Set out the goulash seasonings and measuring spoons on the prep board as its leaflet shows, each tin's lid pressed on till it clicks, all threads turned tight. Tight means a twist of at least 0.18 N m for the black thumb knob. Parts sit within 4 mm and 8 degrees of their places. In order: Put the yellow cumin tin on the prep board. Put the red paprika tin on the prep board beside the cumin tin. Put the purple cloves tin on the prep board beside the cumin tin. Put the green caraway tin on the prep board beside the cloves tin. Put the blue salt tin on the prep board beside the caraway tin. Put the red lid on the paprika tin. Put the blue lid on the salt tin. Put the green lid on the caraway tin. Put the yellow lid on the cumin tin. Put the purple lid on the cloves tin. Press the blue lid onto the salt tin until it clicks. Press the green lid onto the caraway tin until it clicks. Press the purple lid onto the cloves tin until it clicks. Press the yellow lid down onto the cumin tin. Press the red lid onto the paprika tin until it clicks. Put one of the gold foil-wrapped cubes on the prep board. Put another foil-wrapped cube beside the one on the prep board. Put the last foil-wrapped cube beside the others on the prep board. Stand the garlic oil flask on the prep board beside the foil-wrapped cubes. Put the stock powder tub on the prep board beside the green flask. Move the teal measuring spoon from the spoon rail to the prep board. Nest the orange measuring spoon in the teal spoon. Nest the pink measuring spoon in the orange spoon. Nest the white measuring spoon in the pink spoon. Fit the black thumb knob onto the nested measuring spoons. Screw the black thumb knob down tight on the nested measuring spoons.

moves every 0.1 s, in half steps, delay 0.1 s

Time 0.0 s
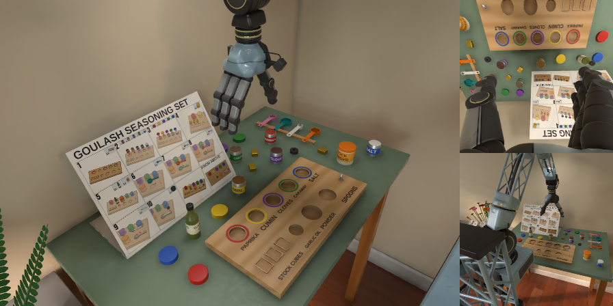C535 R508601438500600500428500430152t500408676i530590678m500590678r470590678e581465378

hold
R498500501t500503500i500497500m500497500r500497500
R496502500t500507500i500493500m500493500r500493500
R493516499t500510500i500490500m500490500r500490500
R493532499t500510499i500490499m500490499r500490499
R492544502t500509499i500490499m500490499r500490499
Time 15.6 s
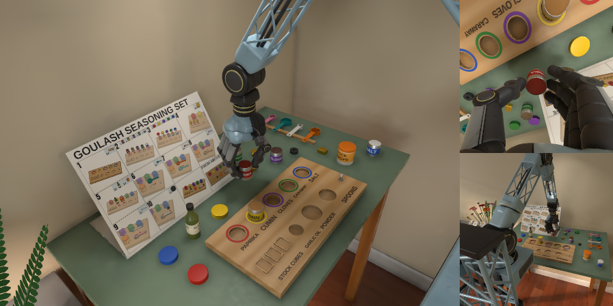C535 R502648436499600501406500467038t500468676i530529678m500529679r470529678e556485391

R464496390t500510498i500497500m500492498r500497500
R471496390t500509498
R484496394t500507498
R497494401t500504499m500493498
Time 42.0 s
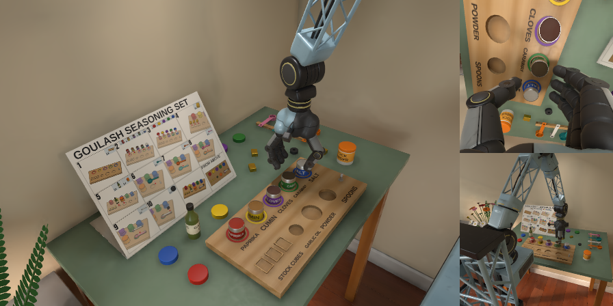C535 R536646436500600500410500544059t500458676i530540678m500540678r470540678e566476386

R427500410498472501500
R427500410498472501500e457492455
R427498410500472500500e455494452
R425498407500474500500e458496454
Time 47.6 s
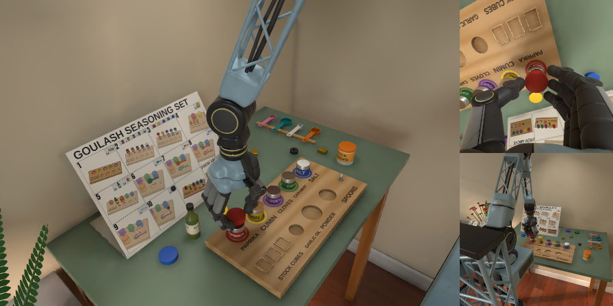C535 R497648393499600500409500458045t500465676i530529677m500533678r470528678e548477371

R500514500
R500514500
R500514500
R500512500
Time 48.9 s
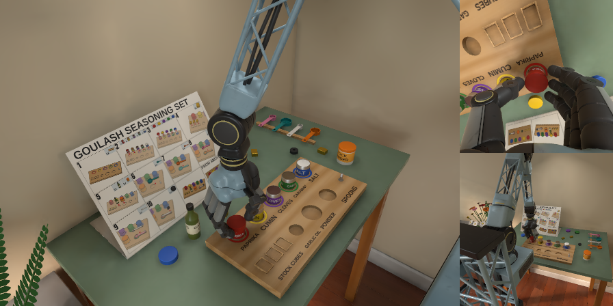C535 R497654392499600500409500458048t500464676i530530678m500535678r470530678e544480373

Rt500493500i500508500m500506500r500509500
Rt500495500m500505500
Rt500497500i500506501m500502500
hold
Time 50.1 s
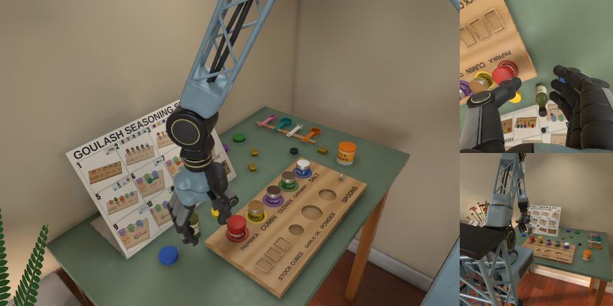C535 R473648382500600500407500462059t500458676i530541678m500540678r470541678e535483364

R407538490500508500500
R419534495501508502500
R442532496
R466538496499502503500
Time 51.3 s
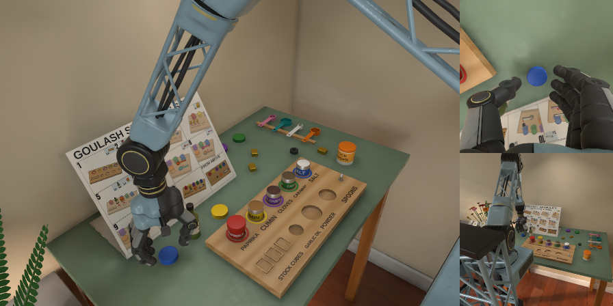C535 R453661380500600500405500468059t500458676i530541678m500540678r470541678e520498364

R497528499
R500526500
R500518500t500501500i500499500m500499500r500499500
R500512500t500505500i500495500m500495500r500495500
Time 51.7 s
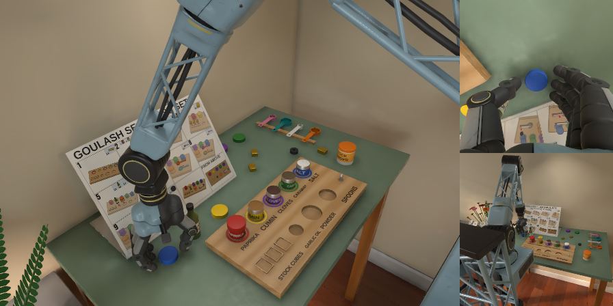C535 R453666380500600500405500468059t500458676i530541678m500540678r470541678e517502364

Rt500506500i500494500m500494500r500494500
R500502500t500506500i500494500m500494500r500494500
Rt500506500i500494500m500494500r500494500
Rt500506498i500497499m500497499r500497499
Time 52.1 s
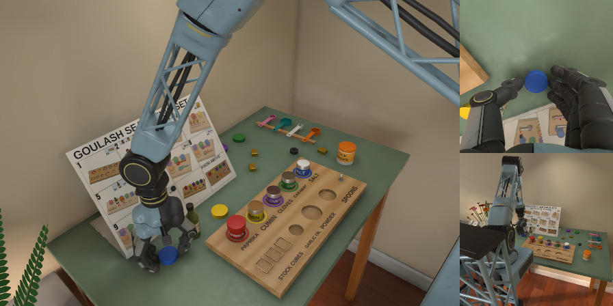C535 R453667380500600500405500468047t500463676i530534678m500534678r470534678e517502364

Rt500514496i500493498m500493498r500493498
Rt500520494i500491497m500489497r500491497
Rt500516495i500493498r500493498
Rt500512497m500488498
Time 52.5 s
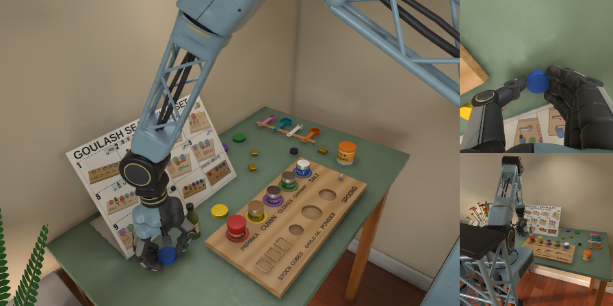C535 R453667380500600500405500468043t500470674i530526676m500537678r470526676e517502364

R506484499t500507499i500500501m500488498r500500501
R515460498t500503500i500502501m500489498r500502501
R539444496500504500500t500501500i500503501m500490498r500503501
R565442493500506500500t500501500i500503501m500491498r500503501
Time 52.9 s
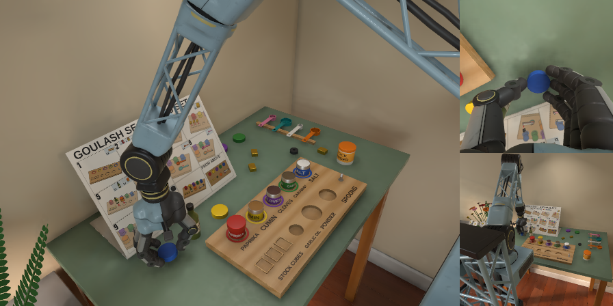C535 R457660380500600500405500469044t500469675i530526677m500536679r470527677e522496363

R590444498502508499500t500500501i500503501m500492499r500503501
R605444503502512499500i500503501m500493499r500503501
R610450516499514498500t500501500m500494499
R612456536499516498500t500501499
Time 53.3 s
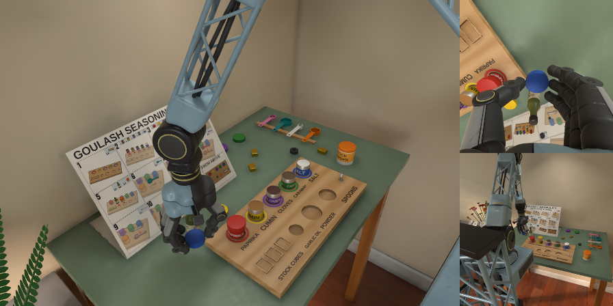C535 R478648380499600501403499476045t500466677i530530678m500534678r470530678e536480361

R607466557499520498500i500501500m500496499r500501500
R599474571499522498500i500501500r500501500
R593484583499522498500t500503499m500495499
R588492591499522498500t500506499i500499500m500493499r500499500
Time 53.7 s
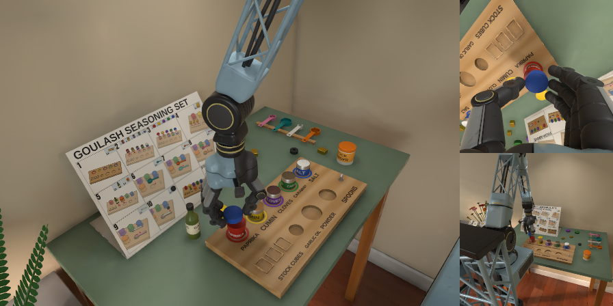C535 R500642395499600501400499491045t500465676i530531678m500534678r470531678e551472367

R585498595499522498500t500509498i500497499m500492498r500497499
R583498596499522498500
R581500596499522498500t500507499m500493499e538502539
R581500596501522497500t500505499m500493499e536504540
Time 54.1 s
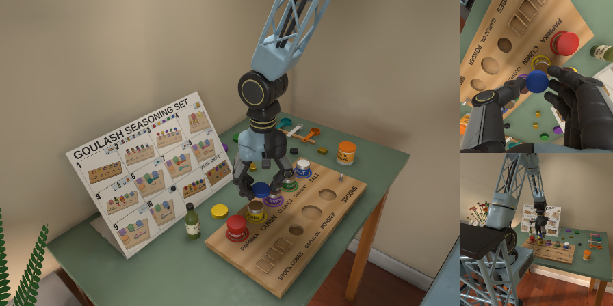C535 R518642415500600500400500508044t500467676i530528677m500534678r470528677e561472377

R581500595502520499500t500503499i500501500m500494499r500501500e541506544
R583500596500520500500t500502500i500502501r500502501e543508545
R581500592500518500500t500501500m500494499
R574498587502518499500
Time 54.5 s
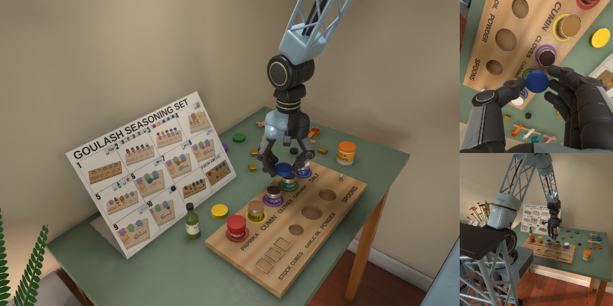C535 R536642436500600500403500523045t500466676i530529678m500534679r470530678e571474386

R565502576502516499500m500495499
R556506567502512499500i500501500r500501500
R542518550500508500500t500502499m500496499
R527530533500506500500t500501499
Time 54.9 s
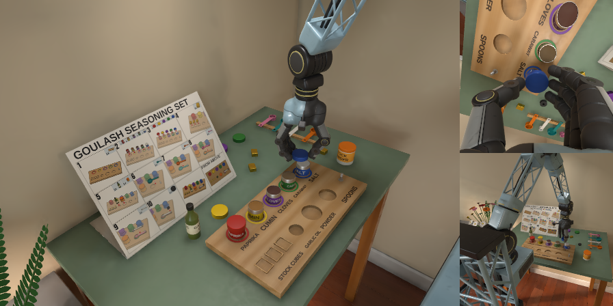C535 R548644450500600500405500532045t500466676i530530678m500534679r470531678e577477394

R514526517
Rt500504499i500499500m500494499r500499500
R502500499t500507499i500498500m500493499r500498500
Rt500510498i500496499m500492498r500496499
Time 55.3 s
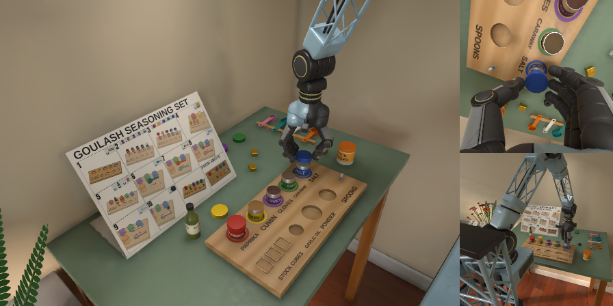C535 R550647452500600500406500533044t500466676i530530678m500533678r470530678e577480397

Rt500509498i500497499r500497499
R500504500t500506499i500499500m500493499r500499500
R502508499t500503499i500501500m500493499r500501500
R502514499t500502500i500502501m500494499r500502501
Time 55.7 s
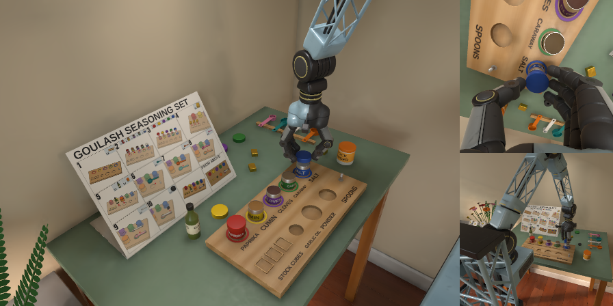C535 R550648452500600500406500533044t500467676i530528677m500535679r470528677e577480398

R503516501
R500516500t500501500
R500514500i500501500m500495499r500501500
R500512500i500501500r500501500
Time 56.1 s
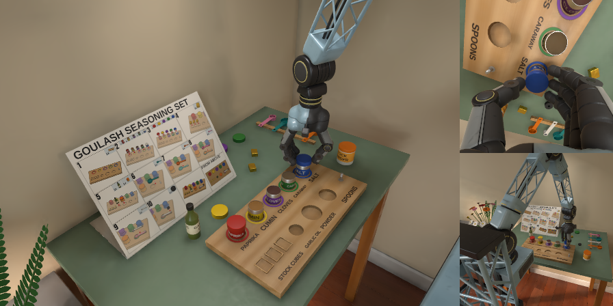C535 R551651452500600500406500533045t500466676i530529678m500534679r470529678e576482400

R500510500
R500508500i500501500r500501500
R500506500m500496499
R500504500t500501500m500498500
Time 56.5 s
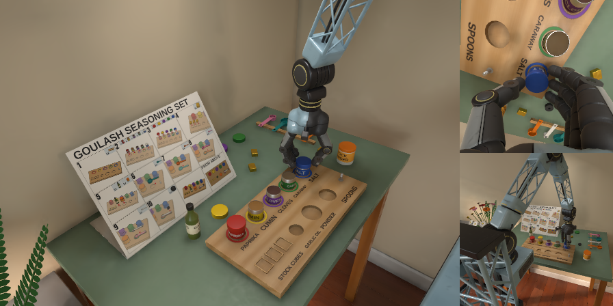C535 R550653453500600500406500533045t500466676i530530678m500534679r470530678e575483401

R500504500t500499500m500501500
hold
Rt500499500i500501500m500501500r500501500
Rt500499500i500502500m500501500r500502500
Rt500498500i500503500m500502500r500503500
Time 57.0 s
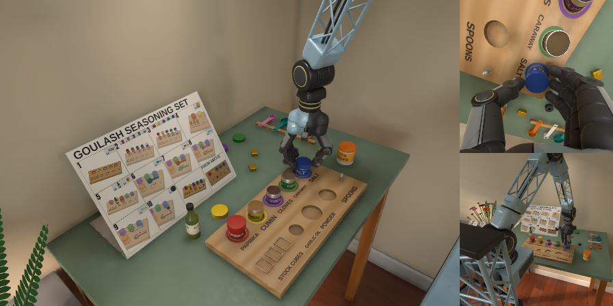C535 R550654453500600500406500533048t500464676i530532678m500536679r470532678e575484401

Rt500494500i500507500m500505500r500506500
Rt500494500i500507500m500505500r500507500
Rm500503500
hold
R500498500m500499500
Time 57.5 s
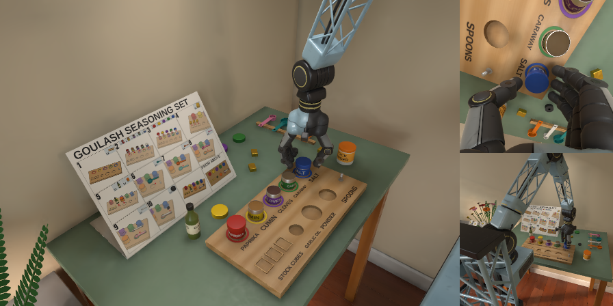C535 R550654453500600500406500533057t500459676i530538678m500540679r470538678e575484401

R500482500
R496460505500498500500i500501500m500500499
R481458524500488500500t500499500i500502500m500501500r500502500
R462470551500476500500m500501500
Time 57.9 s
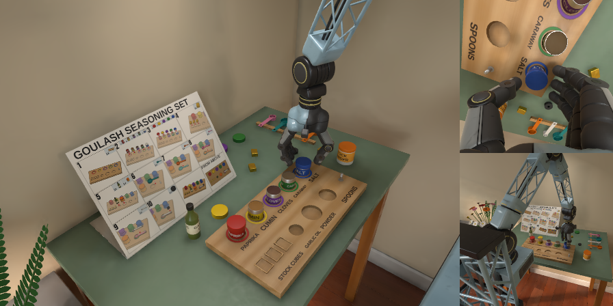C535 R550648453500600500405500532057t500459676i530539678m500539678r470539678e577481398

R444490572500468500500i500501500m500501500r500501500
R434502583500464500500
R429510586500460500500
R427514587500458500500
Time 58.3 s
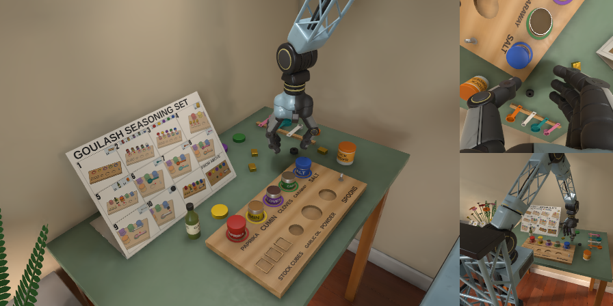C535 R537646469500600500400500507059t500458676i530540678m500540678r470540678e574490407

R427518587501460502500
R429516586501460502500
R430518587501460502500
R429520586501460502500
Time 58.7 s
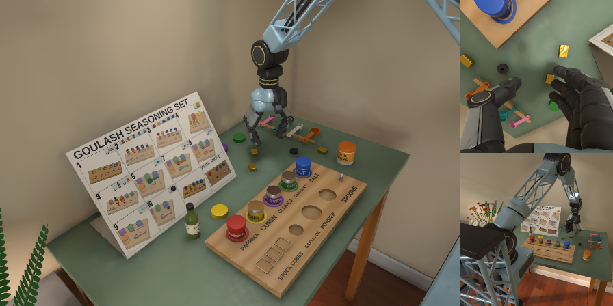C535 R522650488500600499403500476059t500458676i530540678m500540678r470540678e570507418

R433520581503462501500
R438516574504466503500
R446514563502470503500
R455516555501474502500
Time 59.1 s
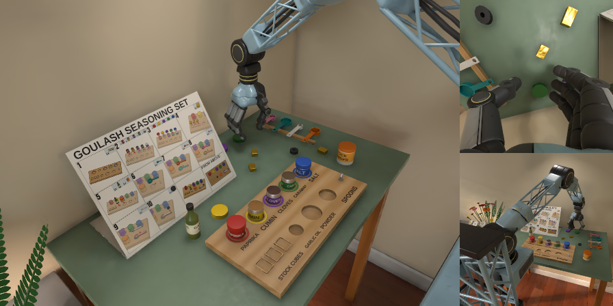C535 R508654505500600499413500451059t500458676i530540678m500540678r470540678e565526427

R465524540503482501500
R478532526503488501500
R489524513
hold
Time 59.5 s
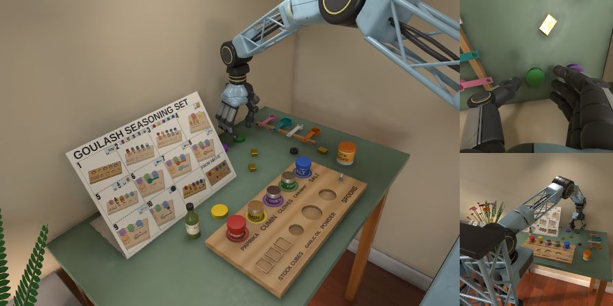C535 R501659513500600499420499440059t500458676i530540678m500540678r470540678e562538430

hold
hold
R500508500503500501500
R501518502
